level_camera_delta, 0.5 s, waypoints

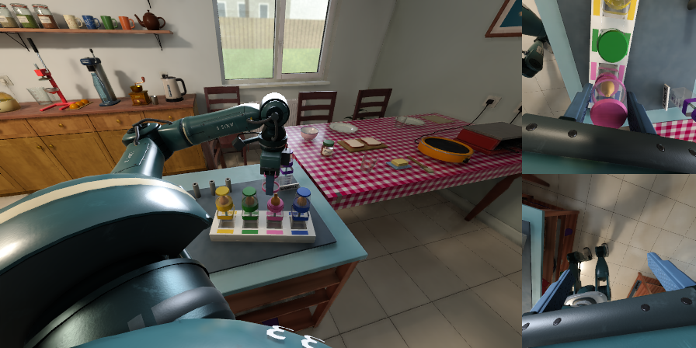R 453 59 -35, 0 100 0, 69 0 -72, 110. L 27 322 392, -1 100 1, 14 -1 99, 49. Base. Head 46 36. Camera 535, 0 59 81, 100 0 0

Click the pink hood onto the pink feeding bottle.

R500500500 L517541500499499499498 B500500500
